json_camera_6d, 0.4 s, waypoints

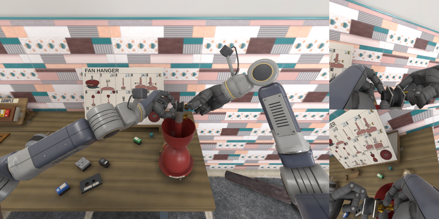R 68 -3 499, -86 52 0, -2 -3 100, 2, tips 17 35 107, 18 58 107, 6 45 63, -10 43 56, -22 42 51. L 37 -3 507, 83 32 45, 3 79 -62, 4, tips 17 -35 105, 19 -63 108, 6 -45 62, -10 -43 56, -22 -42 51. Base. Head 0 36. Camera 1380, 0 -81 -59
{"right": {"position": [0.068, -0.003, 0.499], "rotation": [-0.517, -0.855, -0.032, -0.018, -0.026, 0.999], "gripper": 0.002, "thumb": [0.017, 0.035, 0.107], "index": [0.018, 0.058, 0.107], "middle": [0.006, 0.045, 0.063], "ring": [-0.010, 0.043, 0.056], "little": [-0.022, 0.042, 0.051]}, "left": {"position": [0.037, -0.003, 0.507], "rotation": [0.553, -0.530, -0.643, 0.035, 0.786, -0.617], "gripper": 0.004, "thumb": [0.017, -0.035, 0.105], "index": [0.019, -0.063, 0.108], "middle": [0.006, -0.045, 0.062], "ring": [-0.010, -0.043, 0.056], "little": [-0.022, -0.042, 0.051]}, "base": [0.000, 0.000, 0.000], "head": [0.002, 0.627]}

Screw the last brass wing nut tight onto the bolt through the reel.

{"right": {"position": [0.068, -0.001, 0.500], "rotation": [-0.531, -0.846, -0.055, -0.040, -0.039, 0.998], "gripper": 0.000, "thumb": [0.024, 0.051, 0.097], "index": [0.020, 0.047, 0.103], "middle": [0.006, 0.044, 0.063], "ring": [-0.011, 0.043, 0.056], "little": [-0.022, 0.042, 0.051]}, "left": {"position": [0.037, -0.004, 0.507], "rotation": [0.560, -0.534, -0.634, 0.062, 0.790, -0.610], "gripper": 0.000, "thumb": [0.019, -0.045, 0.101], "index": [0.020, -0.051, 0.101], "middle": [0.006, -0.045, 0.063], "ring": [-0.011, -0.042, 0.056], "little": [-0.022, -0.042, 0.051]}, "base": [0.000, 0.000, 0.000], "head": [0.002, 0.628]}
